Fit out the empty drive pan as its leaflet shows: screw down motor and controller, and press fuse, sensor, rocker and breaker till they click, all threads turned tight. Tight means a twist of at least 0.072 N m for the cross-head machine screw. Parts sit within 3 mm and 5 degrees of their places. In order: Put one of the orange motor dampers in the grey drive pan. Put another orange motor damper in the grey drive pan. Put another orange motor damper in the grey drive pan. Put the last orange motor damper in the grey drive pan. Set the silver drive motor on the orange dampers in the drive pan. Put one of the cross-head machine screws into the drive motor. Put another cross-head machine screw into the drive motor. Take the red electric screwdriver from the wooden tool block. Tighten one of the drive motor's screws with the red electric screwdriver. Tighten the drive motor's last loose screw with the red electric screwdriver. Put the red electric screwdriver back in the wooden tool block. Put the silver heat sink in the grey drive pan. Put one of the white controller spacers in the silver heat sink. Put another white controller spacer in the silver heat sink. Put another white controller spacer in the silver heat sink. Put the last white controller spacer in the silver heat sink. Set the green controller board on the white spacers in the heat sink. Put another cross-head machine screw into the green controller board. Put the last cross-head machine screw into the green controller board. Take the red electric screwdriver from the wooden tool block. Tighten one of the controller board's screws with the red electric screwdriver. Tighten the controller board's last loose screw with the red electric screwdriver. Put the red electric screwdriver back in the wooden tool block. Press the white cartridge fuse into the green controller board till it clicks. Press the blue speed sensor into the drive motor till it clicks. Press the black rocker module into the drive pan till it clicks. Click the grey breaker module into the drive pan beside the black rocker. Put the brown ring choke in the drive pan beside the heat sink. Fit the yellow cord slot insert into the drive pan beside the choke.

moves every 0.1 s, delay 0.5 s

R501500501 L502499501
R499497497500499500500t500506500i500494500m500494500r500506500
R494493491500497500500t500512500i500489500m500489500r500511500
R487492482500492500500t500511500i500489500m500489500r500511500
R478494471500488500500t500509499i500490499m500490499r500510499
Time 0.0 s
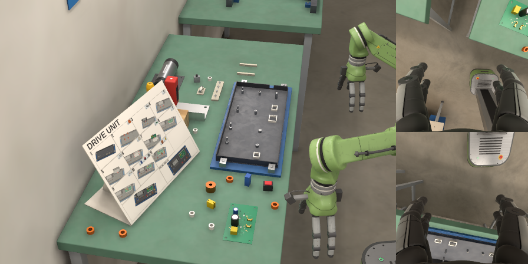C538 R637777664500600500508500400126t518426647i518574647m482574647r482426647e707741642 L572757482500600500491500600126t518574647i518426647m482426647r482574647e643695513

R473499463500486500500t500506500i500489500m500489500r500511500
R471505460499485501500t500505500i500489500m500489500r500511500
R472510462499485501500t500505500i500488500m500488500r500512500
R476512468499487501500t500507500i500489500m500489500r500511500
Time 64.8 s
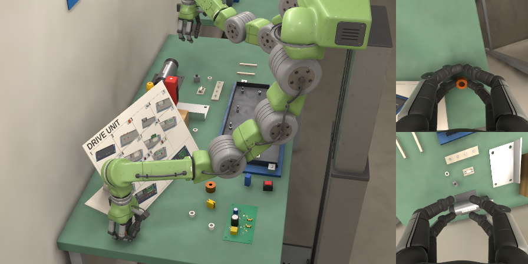C538 R487754743500600500455500411027t518479647i518522647m482521646r482479646e537718690 L442808525500600500448500415003t518511645i518492644m482483647r482517647e518743538

L505472504499501500500t500503502i500495502m500506498r500494498
L515470512498505500500
L525473521497508500500t500501501i500498501m500508498r500492498
L531479528497510500500t500497498i500505498m500513495r500487495
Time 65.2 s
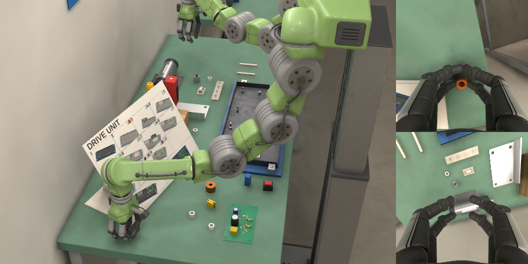C538 R487754743500600500455500411027t518479647i518522647m482521646r482479646e537718690 L442806525500600500448500415000t518508644i518495643m482483646r482517646e518742538

L534485532498510500500t500495497i500508496m500515494r500485494
L535488533498510499500t500496498i500507497
L535489533499509498500i500504498
L535489533500508498500t500503501i500496502m500506498r500494498
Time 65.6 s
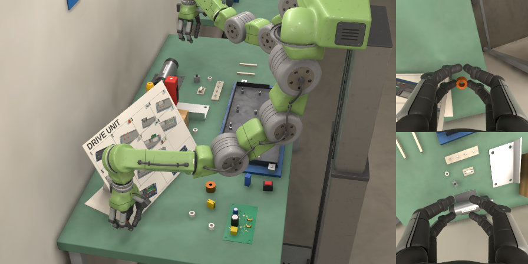C538 R487754743500600500455500411027t518479647i518522647m482521646r482479646e537718690 L446794528499600498444498417003t518510645i518491645m482483647r482517647e524742541

L536490532500508498500i500495502
L537492530501508498500t500503501
L537493525502507498500t500499500i500502499m500511497r500489497
L535495519503506498500t500495498i500508497m500515495r500485495
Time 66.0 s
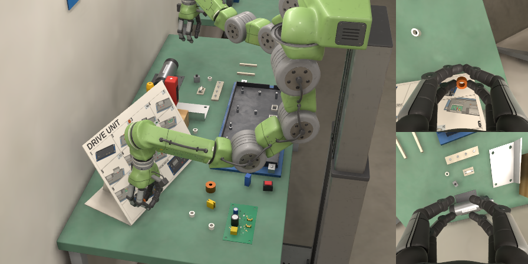C538 R487754743500600500455500411027t518479647i518522647m482521646r482479646e537718690 L460787542498600494433494426000t518508644i518495643m482483646r482517646e538743546

L529497512504505498500e522496496
L520499506504503499500i500505498e516497497
L512500501503502499500t500503502i500496502m500506498r500494498e509499498
Li500495502e503500499
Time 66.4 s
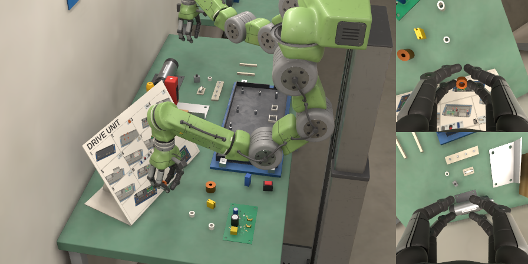C538 R487754743500600500455500411027t518479647i518522647m482521646r482479646e537718690 L476783556498600495424495435004t518511645i518491645m482483647r482517647e551743547

Lt500503501
Lt500498499i500502499m500511496r500489496
Lt500494497i500508496m500515494r500485494
hold
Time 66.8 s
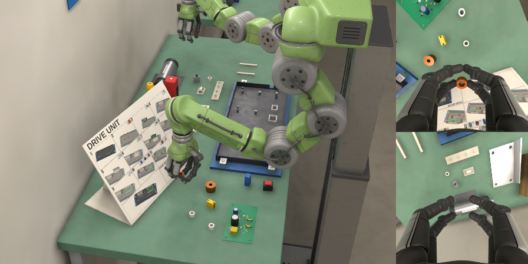C538 R487754743499600500455500411027t518479647i518522647m482521646r482479646e537718690 L486781561499600499421499439000t518508644i518495643m482483647r482517647e559742546

Lt500497499i500505498
L501500499t500504501i500495502m500506498r500494498
B500499500
Lt500502501i500497501m500507498r500493498 B500494500
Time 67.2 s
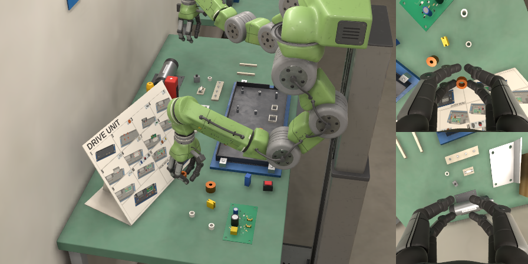C538 R487754743500600500455500411027t518479647i518522647m482521646r482479646e537718690 L487781561500600500420500440001t518510645i518492644m482483647r482517647e559742546

Lt500497499i500504498m500512496r500488496 B500485500
Lt500494498i500508497m500515495r500485495 B500474501
B499465501
Lt500497499 B499458500
Lt500502501i500498501m500509497r500491497 B499452500
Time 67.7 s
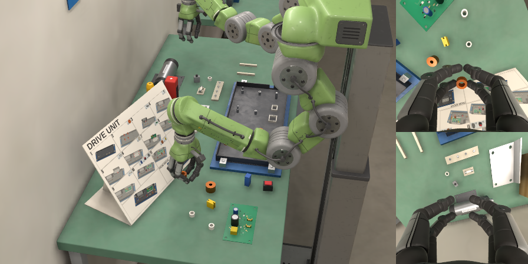C538 R487754744500600500455500411027t518479647i518522647m482521646r482479646e537718691 L487782561500600500420500440003t518511645i518491644m482483647r482517647e559742547

Lt500503501i500495502m500506498r500494498 B500448501
Lt500503501 B499446501
Lt500499500i500500499m500509497r500491497 B499445501
Lt500495498i500507497m500515495r500485495 B499445501
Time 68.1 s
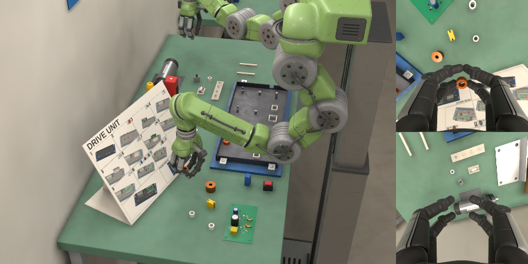C538 R490754757500600500455500410027t518479647i518522647m482521646r482479646e540718705 L490782575500600500420500440000t518508644i518495643m482483647r482517647e563742561

Lm500515494r500485494 B500448501
B500453501
Lt500502500i500498501m500509497r500491497 B499459501
Lt500503501i500495502m500506498r500494498 B499466500
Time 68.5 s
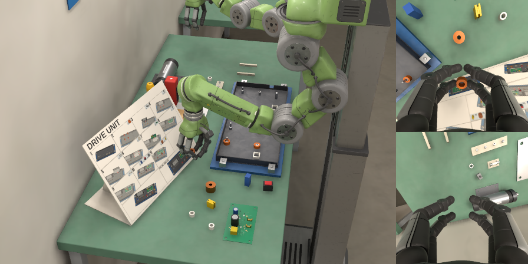C538 R494754778500600500456500410027t518479647i518522647m482521646r482479646e545718728 L495782596500600500420500439003t518511645i518491645m482483647r482517647e568742584

Lt500503501 B500474500
Lt500499500i500501500m500509497r500491497 B500484500
Lt500495498i500507497m500515495r500486495 B500494500
Lr500485495
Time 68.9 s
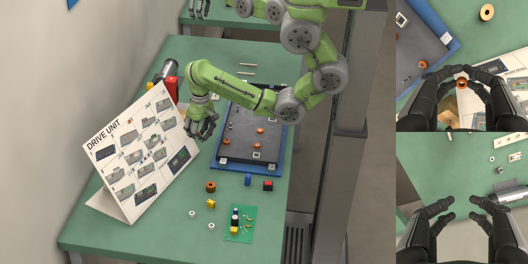C538 R498754800499600499456499410027t518479647i518522647m482521646r482479646e548718748 L499781617500600500421500439000t518508644i518495643m482483647r482517647e572742604

hold
Lt500501500i500500499m500510496r500489496
Lt500504502i500496502m500506498r500494498
Lt500503501
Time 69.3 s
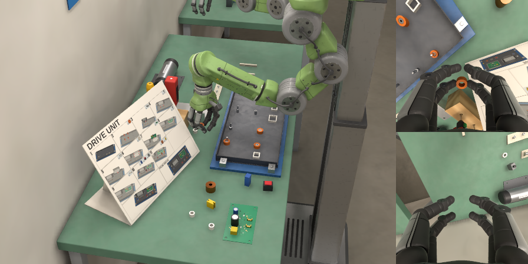C538 R500754809499600499456499410027t518479647i518522647m482521646r482479646e550718755 L501781627500600500421500439000t518509644i518494644m482483647r482517647e574742611

Lt500499500i500501500m500511496r500489496
Lt500495498i500507497m500515494r500485494
Lt500495498
hold
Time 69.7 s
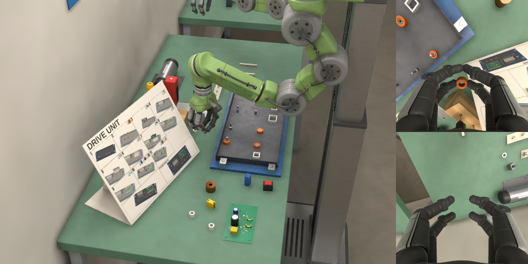C538 R500753807500600500456500410027t518479647i518522647m482521646r482479646e550718755 L501782625500600500421500439000t518509644i518494643m482483647r482517647e573742611

hold
Lt500503501i500495501m500506498r500494498
hold
Li500496501
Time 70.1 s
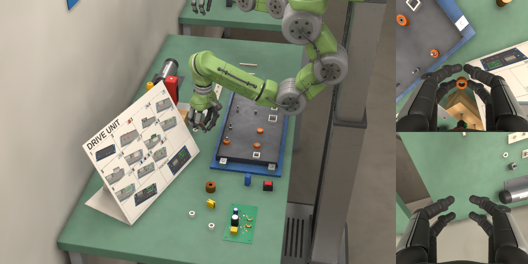C538 R500754809499600500456499410027t518479647i518522647m482521646r482479646e550718755 L501781626500600500421500439000t518508644i518495643m482483647r482517647e574742611

Lt500498499i500503499m500512496r500488496
Lt500495498i500508497m500515494r500485494
hold
Lm500515495
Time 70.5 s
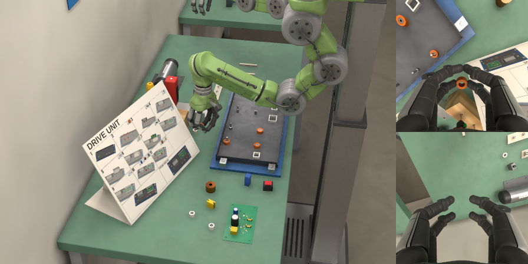C538 R500754808500600500456500410027t518479647i518522647m482521646r482479646e550718755 L501782626500600500421500439000t518509645i518493644m482483647r482517647e574742611

Lt500502501i500497502m500507498r500493498
Lt500503501i500495502m500506498r500494498
L504498502500499500500t500503501
L508495506500496500500t500499499i500502499m500511496r500489496e505496499
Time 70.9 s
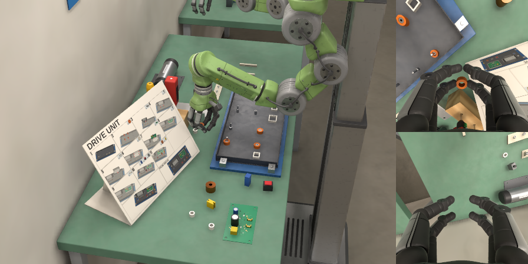C538 R500754808499600500456500410027t518479647i518522647m482521646r482479646e550718755 L501782626500600500421500439000t518508644i518495643m482483646r482517646e574742611

L516495513500492500500t500495498i500507497m500515495r500485495
L525498521500488500500
Re499501500 L531504527500485500500m500515495e518500492
L534510531501483500500t500500501i500499500m500511496r500489496
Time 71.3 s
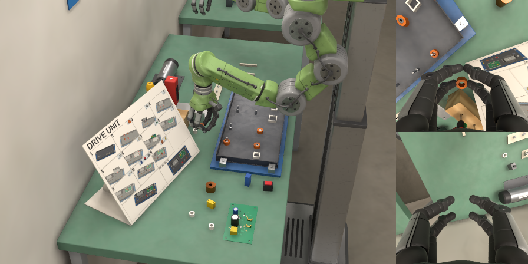C538 R500754808500600500456500410027t518479647i518522647m482521646r482479646e550718755 L502781627500600500421500439003t518511645i518491645m482483647r482517647e574742611

L534516532501482500500t500503502i500496502m500506498r500494498
L534519531501482499500t500503501
L530519528501484499500t500499499i500501499m500511496r500489496
L526520523501487499500t500495497i500507496m500515494r500485494
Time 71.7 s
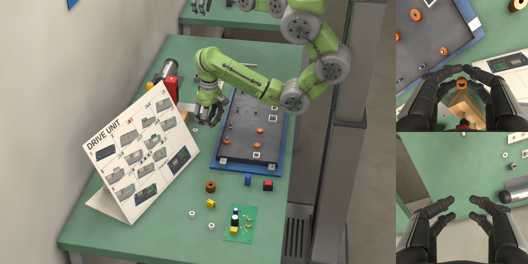C538 R500754808500600500456500410027t518479647i518522647m482521646r482479646e550718755 L509780634500600499430499428000t518508644i518495643m482483647r482517647e580741609

L519518517501490499500t500495498i500507497
L512513510501494500500t500497499
L507507505501497500500t500504501i500496502m500506498r500494498
Lt500504501
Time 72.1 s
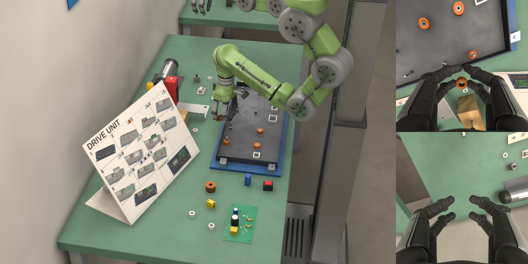C538 R500754808500600500456500410027t518479647i518522647m482521646r482479646e550718755 L524787648500600499452499413003t518510645i518492645m482483647r482517647e584747604

Lt500503501
L500500498501500500500t500498499i500502499m500511496r500489496
Lt500494498i500507497m500515495r500485495
hold
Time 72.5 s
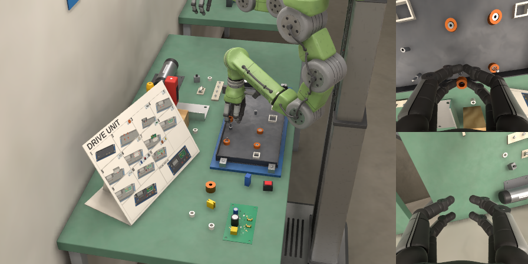C538 R500754808500600500456500410027t518479647i518522647m482521646r482479646e550718755 L531794655500600499463499407000t518509644i518494643m482483646r482517646e584750602

hold
Lt500501500i500500501m500511496r500489496
Lt500504502i500496502m500506498r500494498
hold
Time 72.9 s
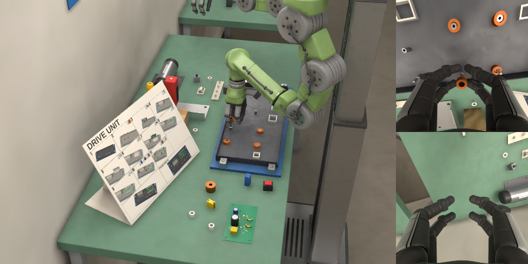C538 R500754808500600500456500410027t518479647i518522647m482521646r482479646e550718755 L531794655500600500464500407001t518510644i518493644m482483646r482517646e584750602

Lt500499500i500501499m500511496r500489496
Lt500495498i500507497m500515495r500485495
hold
hold
Lt500501500i500498500m500510497r500490497
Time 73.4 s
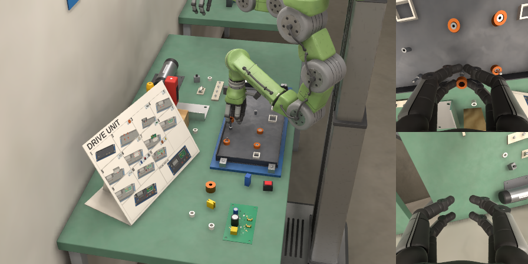C538 R500754808499600500456500410027t518479647i518522647m482521646r482479646e550718755 L531794655500600500464500407002t518511645i518492645m482483647r482517647e584750602

Lt500503501i500495502m500506498r500494498
hold
Lt500499500i500501500m500510496r500490496
Lt500495498i500507497m500515494r500485494
hold
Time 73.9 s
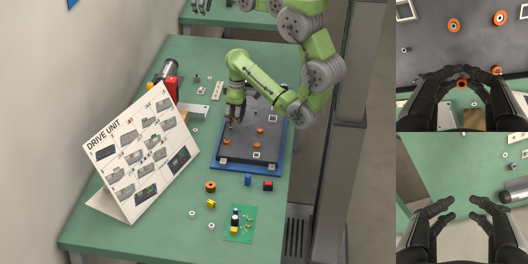C538 R500754808500600500456500410027t518479647i518522647m482521646r482479646e550718755 L531794655500600500464500407000t518509644i518495643m482483647r482517647e584750602

hold
Lt500503501i500496501m500506498r500494498
hold
hold
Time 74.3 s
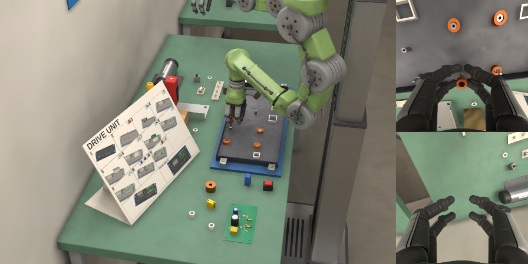C538 R500754808500600500456500410027t518479647i518522647m482521646r482479646e550718755 L531794655500600500464500407000t518509645i518494644m482483647r482517647e584750602

Lt500498499i500502499m500511496r500489496
Lt500495498i500507497m500515494r500485494
hold
Lr500485495
Lt500503501i500496502m500506498r500494498
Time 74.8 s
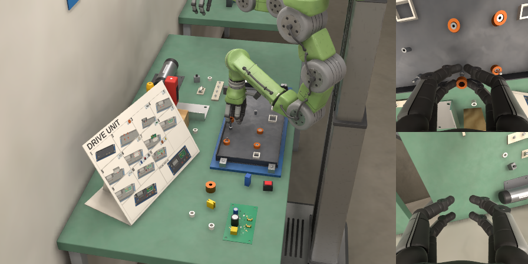C538 R500754808500600500456500410027t518479647i518522647m482521646r482479646e550718755 L531794655500600500464500407003t518511645i518492644m482483647r482517647e584750602

hold
Lt500503501r500494498
Lt500499500i500502499m500511497r500489497
Lt500495498i500507497m500515495r500485495
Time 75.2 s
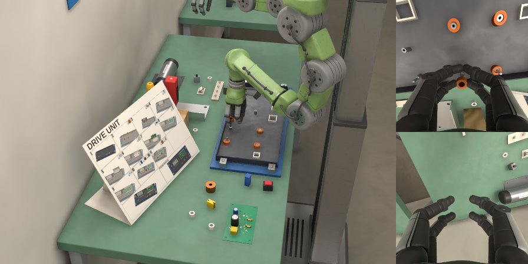C538 R500754808500600500456500410027t518479647i518522647m482521646r482479646e550718755 L531794655500600500464500407000t518508644i518495643m482483646r482517646e584750602

hold
hold
Lt500500501i500499500m500511496r500489496
Lt500503501i500495502m500506498r500494498
Lt500503501
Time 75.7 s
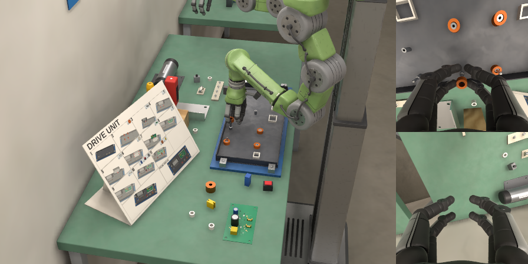C538 R500754808500600500456500410027t518479647i518522647m482521646r482479646e550718755 L531794655500600500464500407000t518509644i518494643m482483647r482517647e584750602

Lt500501500i500500501m500509497r500491497
Lt500495498i500507497m500514495r500485495
Lm500515495
Lr500485494
Lt500499499i500502499m500513495r500487495
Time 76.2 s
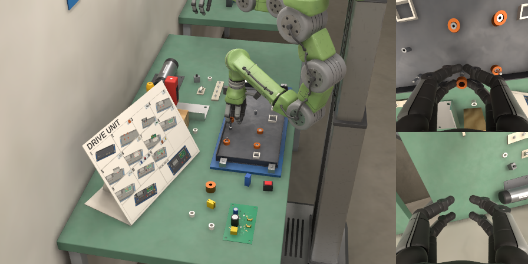C538 R500754808500600500456500410027t518479647i518522647m482521646r482479646e550718755 L531794655500600500464500407003t518510645i518492644m482483647r482517647e584750602

Lt500503501i500495502m500506498r500494498
hold
Li500497501m500507498r500493498
Lt500497499i500504498m500513495r500488495
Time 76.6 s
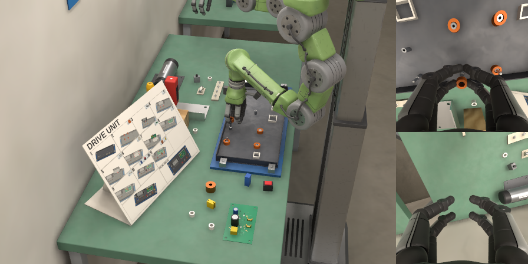C538 R500754808500600500456500410027t518479647i518522647m482521646r482479646e550718755 L531794655500600500464500407000t518508644i518495643m482483647r482516647e584750602

Lt500495498i500508496m500515494r500485494
Li500507497m500515494
hold
Lt500503501i500497502m500508498r500493498
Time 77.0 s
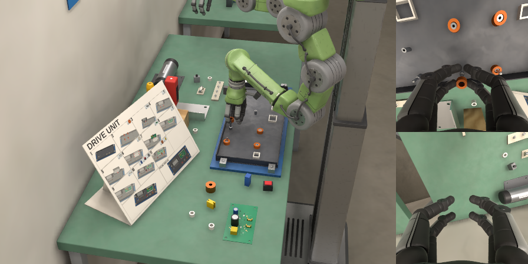C538 R500754808500600500456500410027t518479647i518522647m482521646r482479646e550718755 L531794655500600500464500407003t518510645i518491645m482483647r482517647e584750602

Li500495502m500506498r500494498
Lt500503501
Lt500499500i500501500m500510497r500490497
Lt500495498i500507496m500515494r500485494
hold
L501502499i500505498
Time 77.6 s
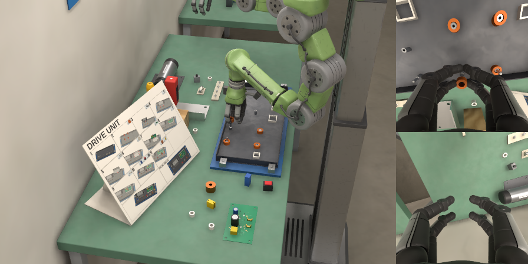C538 R500754808500600500456500410027t518479647i518522647m482521646r482479646e550718755 L531794655500600500464500407000t518509644i518494644m482483647r482517647e584750602

L501504499t500502501i500497502m500508498r500493498
L501505499t500503501i500495502m500506498r500494498
L500505499t500503501
L500505498t500499500i500501500m500510497r500490497
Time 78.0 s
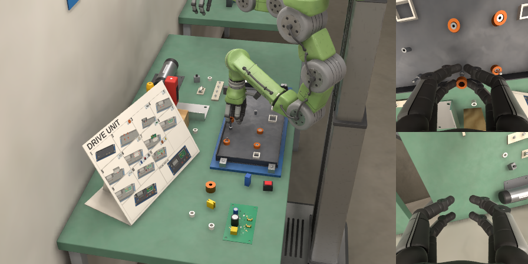C538 R500754808500600500456500410027t518479647i518522647m482521646r482479646e550718755 L531794655500600500464500407000t518508644i518495643m482483647r482516647e584750602

L501505498t500495498i500508497m500515494r500485494
L501505499
L501505499
L501505499t500503501i500497501m500508498r500493498
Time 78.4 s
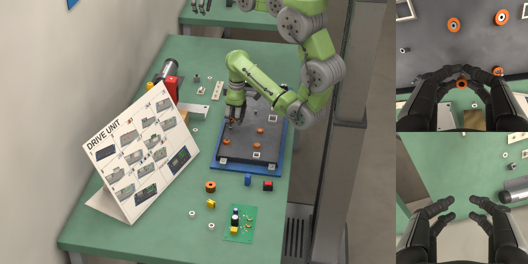C538 R500754808500600500456500410027t518479647i518522647m482521646r482479646e550718755 L531796655500600500464500407002t518510645i518492644m482483647r482517647e585750602

L501505499i500495501m500506498r500494498
L501505499t500503501
L501506499t500499500i500501500m500510497r500490497
L500505499t500495498i500507497m500515494r500485494
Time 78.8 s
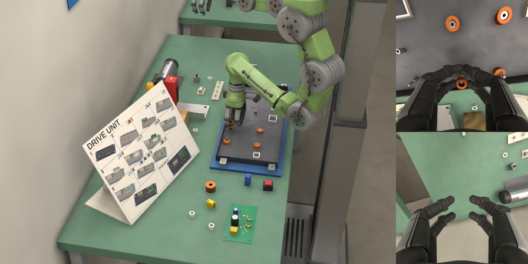C538 R500754808499600500456500410027t518479647i518522647m482521646r482479646e550718755 L531799655500600500464500407000t518508644i518495643m482483647r482516646e585751601

L501505499i500508497
L501505499
L501505499t500502501i500497502m500508498r500493498
L501503499t500503501i500495502m500506498r500494498
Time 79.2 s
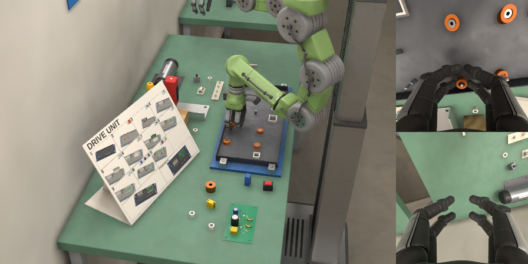C538 R500754808500600500456500410027t518479647i518522647m482521646r482479646e550718755 L531802655500600500464500407003t518511645i518491644m482483647r482517647e585751601

Lt500503501
Lt500499500i500501500m500510497r500490497
Lt500495498i500507497m500515495r500485495
Li500508497
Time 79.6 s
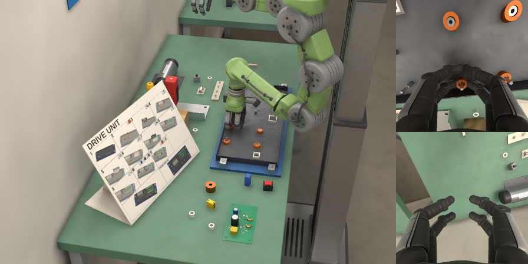C538 R500754808499600500456500410027t518479647i518522647m482521646r482479646e550718755 L531804655500600500464500407000t518508644i518495643m482483647r482517646e585752601

hold
Lt500499500i500501499m500512496r500488496
Lt500504501i500495501m500506498r500494498
hold
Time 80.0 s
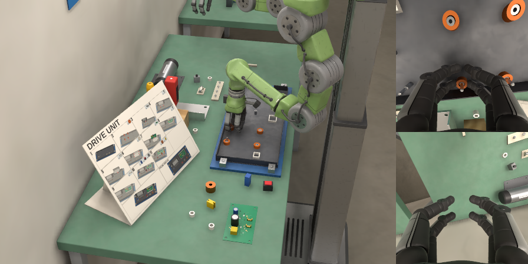C538 R500754808499600500456500410027t518479647i518522647m482521646r482479646e550718755 L531804655500600500464500407001t518510645i518492644m482483647r482517647e585752601

Lt500502501i500498501m500508498r500492498
Lt500496499i500505499m500513496r500487496
Lt500494498i500508497m500515494r500485494
hold
Lt500500499i500502499m500512496r500488496
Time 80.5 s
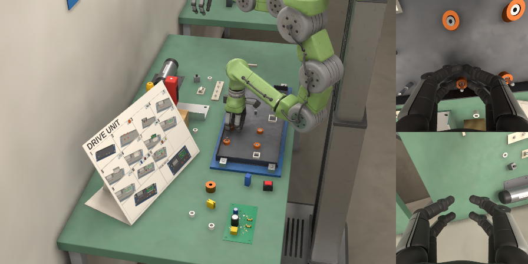C538 R500754808499600500456500410027t518479647i518522647m482521646r482479646e550718755 L531804655500600500464500407003t518511645i518492644m482483647r482517647e585752601

Lt500506501i500493502m500504498r500496498
Lt500512502i500485503m500497500r500503500
Lt500512502i500484503m500495500r500505500
L500500499t500508502i500489502m500495500r500505500
